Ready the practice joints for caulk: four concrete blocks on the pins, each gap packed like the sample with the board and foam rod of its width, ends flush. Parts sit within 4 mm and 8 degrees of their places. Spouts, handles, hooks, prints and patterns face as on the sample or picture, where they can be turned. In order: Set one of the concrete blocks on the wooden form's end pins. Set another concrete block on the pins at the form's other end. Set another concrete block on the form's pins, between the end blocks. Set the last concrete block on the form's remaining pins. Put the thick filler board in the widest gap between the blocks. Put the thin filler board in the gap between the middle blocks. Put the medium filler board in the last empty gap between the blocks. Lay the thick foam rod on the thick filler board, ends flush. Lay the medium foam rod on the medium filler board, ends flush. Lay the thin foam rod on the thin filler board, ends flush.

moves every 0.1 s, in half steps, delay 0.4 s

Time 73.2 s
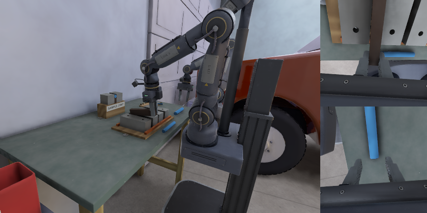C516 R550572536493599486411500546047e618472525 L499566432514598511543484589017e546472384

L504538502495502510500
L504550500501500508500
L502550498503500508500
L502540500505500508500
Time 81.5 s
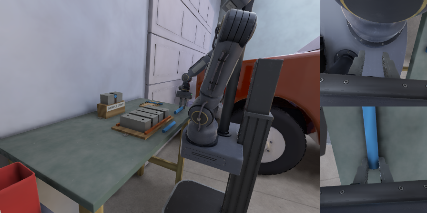C516 R550585536493599486411500545020e607472530 L568565441494599489411500545034e558474378

R468476450502534498500
R466492447502536498500
R468494446502536498500
R468494444502538496500
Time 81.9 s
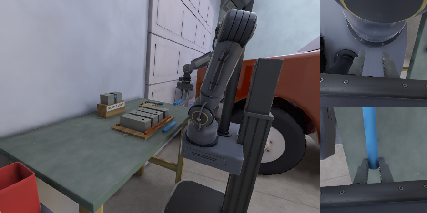C516 R548568533492599488414499550020e619472525 L568565441494599489411500545034e558474378

R466494447502538496500
R466494447502538498500
R468494446502536498500
R468492444500538498500
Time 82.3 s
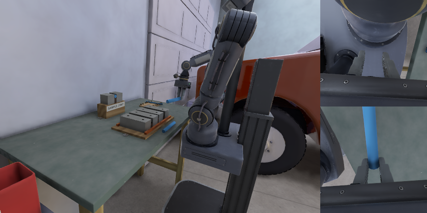C516 R541565522491599492429499571020e617472526 L568565441494599489411500545034e558474378

R468492446500538498500
R470492446502536496500
R470494444502538496500
R468494444500538496500
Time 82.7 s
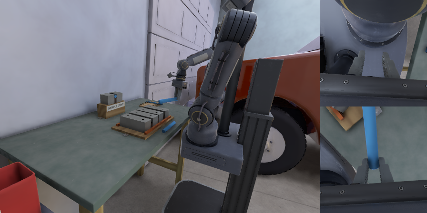C516 R534563510492600496451499587020e607471529 L568565441494599489411500545034e558474378

R468494444500538496500
R470492446500536498500
R470492444500536498500
R470494446500536496500
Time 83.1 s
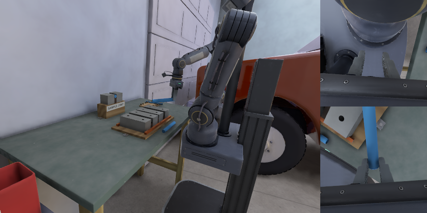C516 R527562499494600499477499597020e595471530 L568565441494599489411500545034e558474378

R470494446498536496500
R468492444498538496500
R470494446498536498500
R472502450500532498500
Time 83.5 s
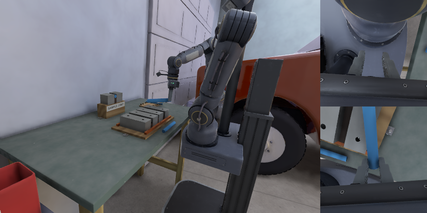C516 R520560487496600501505499600020e582471526 L568565441494599489411500545034e558474378

R477508458500528498500
R486518473498518498500
R495522490
R502516500
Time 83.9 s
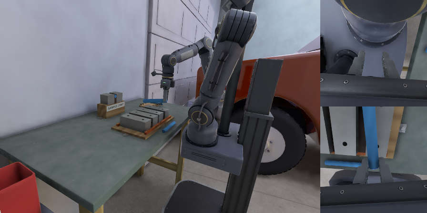C516 R514559476500600501529500596020e571473519 L568565441494599489411500545034e558474378

hold
hold
hold
hold
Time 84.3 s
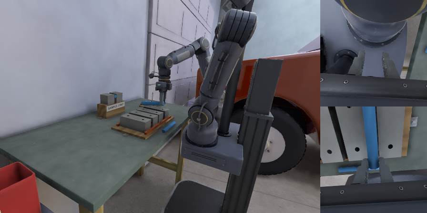C516 R509562469501600500545500589020e565474515 L568565441494599489411500545034e558474378

hold
R502498502
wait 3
R502506500
R502514500e492504505
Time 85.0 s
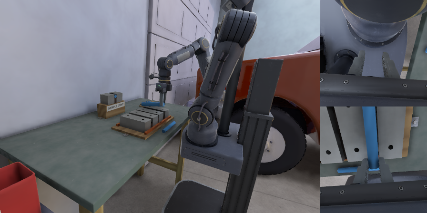C516 R509563469501600500545500590020e565474515 L568565441494599489411500545034e558474378

R502520500
R502524500500502500500
R504524500
R504522500
R502522500
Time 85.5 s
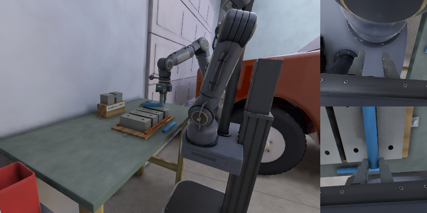C516 R510565469501600500545500590020e564475515 L568565441494599489411500545034e558474378

R502518500500500502509
hold
R502502500
hold
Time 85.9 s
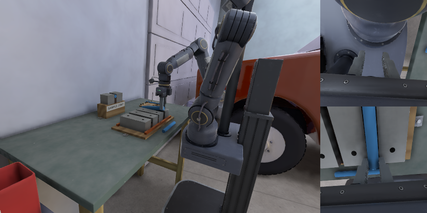C516 R510570469501600500545500589020e562476515 L568565441494599489411500545034e558474378

hold
hold
hold
hold
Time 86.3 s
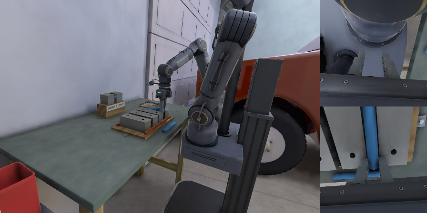C516 R510572469500600500545500589026e561476514 L568565441494599489411500545034e558474378

R500486500
R500472502500500500505 L500500500
R501454512 L490500505e512500503
R502444530 L477500514e527500508
R503462562500498502500 L456502526e540496521
R501486592502496502500 L435504535e545490539
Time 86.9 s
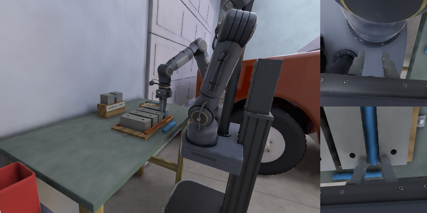C516 R510572469500600500545500589029e561476514 L568565441494599489411500545034e558474378

R502500600 L421506540e527482556
R502504596502498502500 L417506543e524482570
R500504596 L413504545e543486587
R502504596500496502500 L413504545e538488599
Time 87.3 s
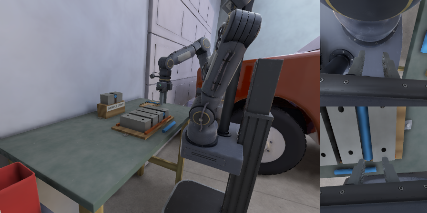C516 R510562475500600500545500589034e568474519 L562565444494599489411500545034e563474380

R502504600502496502500 L415510545
R500504602502498504500 L423516540
R500502602502498504500 L446522528
R502502604502496502500 L473526514
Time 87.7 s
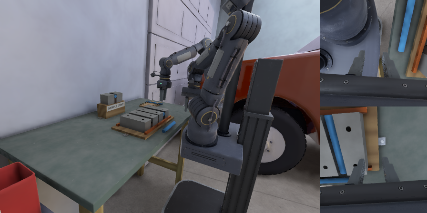C516 R510563497499600501543500590034e576473527 L544566453495599489411500545034e570470395

R502502602502496502500 L494520502
R502504604
R502504602502498502500
R500504600502496504500
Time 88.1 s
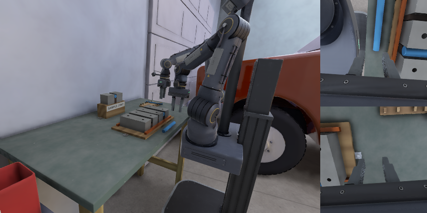C516 R510564519496600501541500591034e582473532 L529570461495599489411500545034e571468415

R501508592
R502514580502498502500
R501520558
R500524528
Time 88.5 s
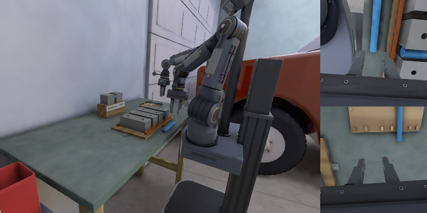C516 R510565542495600502538500592034e584475537 L528572462494599489411500545034e571469418

R500518504
hold
hold
hold
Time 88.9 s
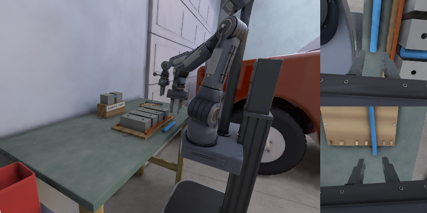C516 R510568560494600502537500593034e583477541 L528572462494599489411500545034e571469418

hold
hold
hold
hold
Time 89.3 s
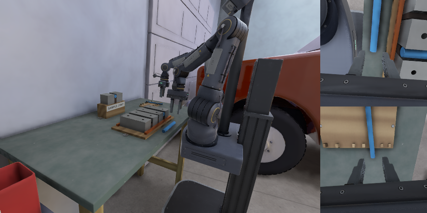C516 R510571560494600503537500593034e582478541 L528572462494599489411500545034e571469418

hold
L500508498
L500518498
L502526498
L502530498e494502527
L502534498e492504531
L500534498e493504533
L502532498e495506533
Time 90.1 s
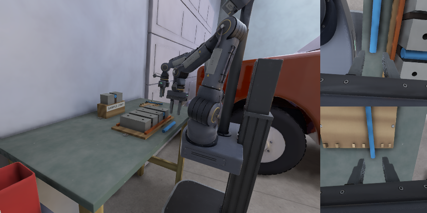C516 R510571560494600503537500593034e582478541 L527574462494599489411500545034e571469420

L502532498500500500500e495506533
L502528498
L500522498500500500479
L500512498
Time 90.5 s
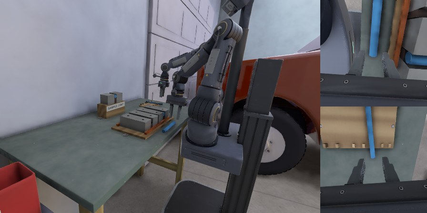C516 R510571560494600503537500593034e582478541 L527582462494599489411500545034e570469427

hold
L502500500
hold
hold
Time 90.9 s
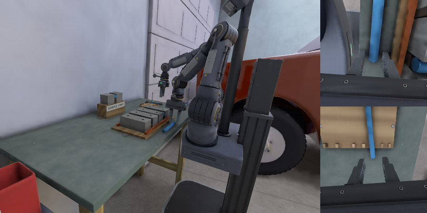C516 R510571560494600503537500593034e582478541 L528588462494599489411500545034e569471433

hold
hold
hold
L502488498
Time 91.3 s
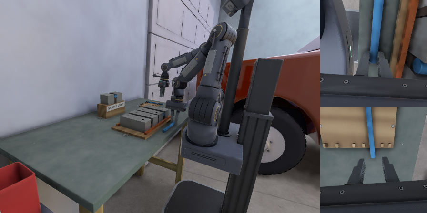C516 R510571560494600503537500593034e582478541 L528588462494599489411500545015e569471434

L502472498
L500446498
L500426496e502488426
L493414492502508500500
L487418487502518500500
L481448483500528498500
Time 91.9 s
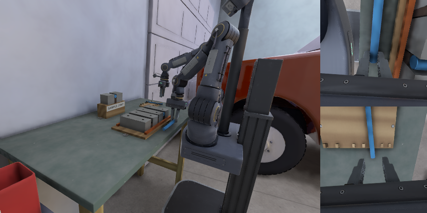C516 R510571560494600503537500593034e582478541 L528584462494599489411500545015e570470431

L476478480500534498500
L472490478502536498500e452498452
L474494478502536498500e448500450
L474494478502536498500e450502450
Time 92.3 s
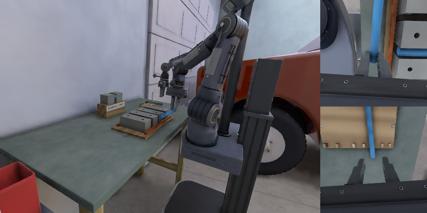C516 R510571560494600503537500593034e582478541 L526567460494599491415500553015e568468413

L474492476502536500500
R502498498 L474492476502538498500
L474494478502538498500e446514448
L472494478502536498500e484508471
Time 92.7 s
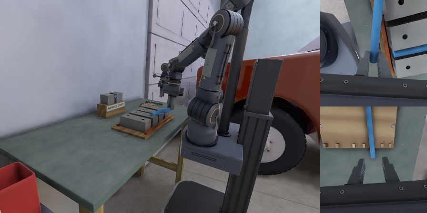C516 R510571560494600503537500593034e582478541 L520565456494600494432500574015e558467402

L476492478500536498500
L476492478500536498500
L474494478500536498500
L474494476502536498500
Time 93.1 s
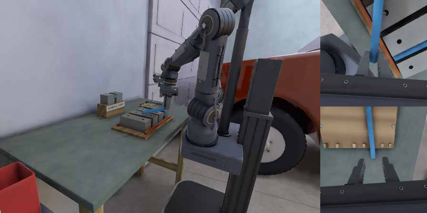C516 R510571560494600503537500593034e582478541 L513564451494600497455500589015e546470390

L474492476502536498500
L474492478500536498500
L476494478498536498500
L476494476498538496500
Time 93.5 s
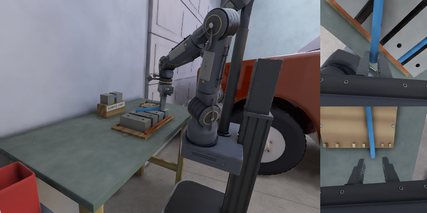C516 R510571560494600503537500593034e582478541 L508563447496600499481500598015e550470390

L474492478500536496500
L474492478500536498500
L476494478500536498500
L478502478498534498500
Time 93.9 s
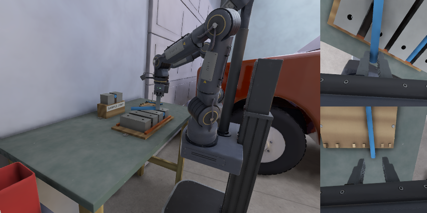C516 R510571560494600503537500593034e582478541 L502562442498600500509500600015e551470390

L480510481498528498500
L489518489500516498500
L498522496500508500500
L502514498
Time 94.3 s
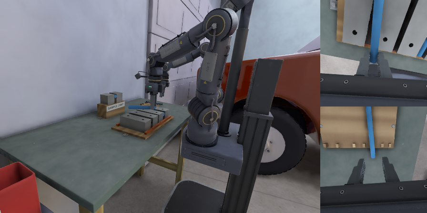C516 R510571560494600503537500593034e582478541 L496560437501600500535500594015e549470389

hold
hold
L500508500
L500518500
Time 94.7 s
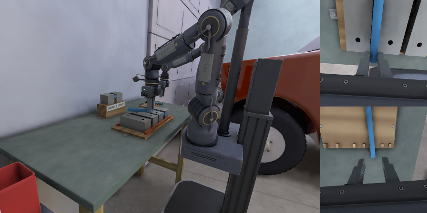C516 R510571560494600503537500593034e582478541 L494564436501600499546500589015e544471388

L500524500
L500526500
L500524500
L502520500500498500509
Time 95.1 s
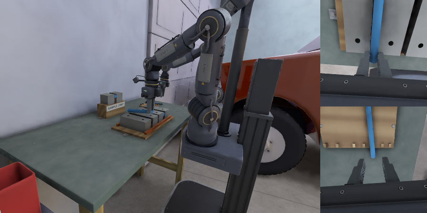C516 R510571560494600503537500593034e582478541 L494566436501600499545500589015e543471387

L502512500
hold
hold
hold
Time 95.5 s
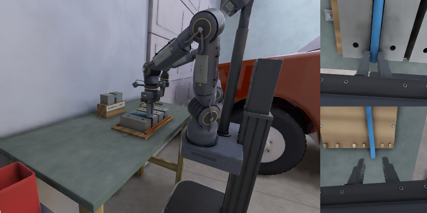C516 R510571560494600503537500593034e582478541 L493571436501600499545500589015e538472386

hold
hold
hold
R502508498 L502488498
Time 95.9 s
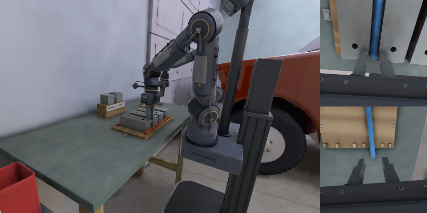C516 R510571560494600503537500593034e582478541 L493572436501600499545500589024e536473386

R502518498 L502474498500500500540
R504526498 L497454492500500500540
R504532496 L489438483500500500540
R504534496 L469442460500500500540
R502534496 L451456436500500500540
R502534496 L442466422502500502540
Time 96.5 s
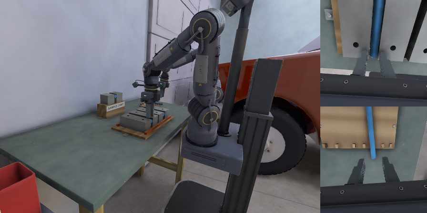C516 R510572560494600503537500593034e582478542 L493570436501600499545500589024e539472386

R502532498 L442470420500500502540
R502526500 L442470420500500502532
R502520500500500500474 L442472422
R502512500 L448482428
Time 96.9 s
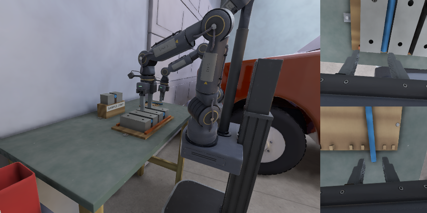C516 R510580559494600503537500593034e579479543 L487559428501600499545500589064e547470389

L457494441
R502500500 L477510466
L491518487
L500512498
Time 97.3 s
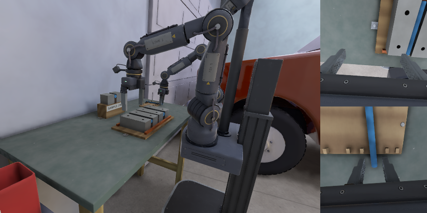C516 R510586559494600503537500593034e576481544 L474552411500600501545499589110e545470389

L502504500
hold
hold
hold
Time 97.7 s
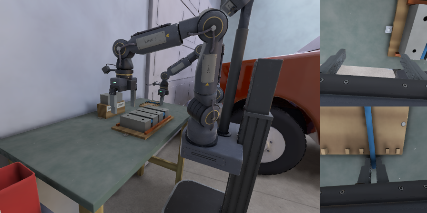C516 R510587559494600503537500593009e576481545 L468554403501600500545499589110e541471387

hold
hold
R502500502
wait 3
R502488500
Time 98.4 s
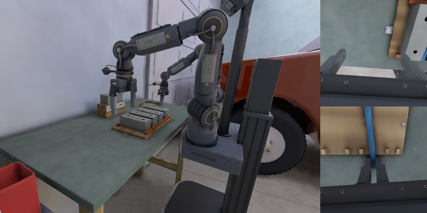C516 R510587559494600503537500593009e576481545 L468554403500600500545500589110e540472387

R502472500
R502446498
R502428494
R498422470
R495434440498500498500 L502498500
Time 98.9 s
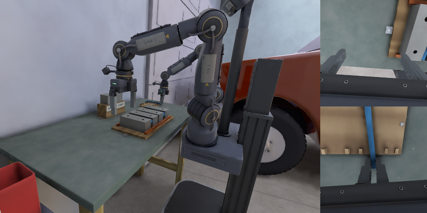C516 R511585560494600503537500593009e576481544 L468554403500600500545500589110e540472387

R495458416498502498500
R494480404498504498500
R494492396498502496500
R494494396500502496500
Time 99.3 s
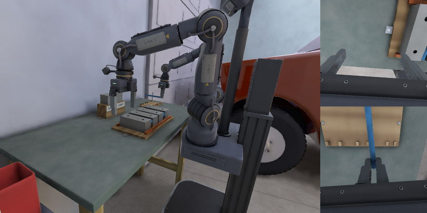C516 R510571555494600503537500593009e582477541 L468554403500600500545500589110e541472387

R494494394500502496500
R494492394498502496500
R494492396498502498500
R494492396498504498500
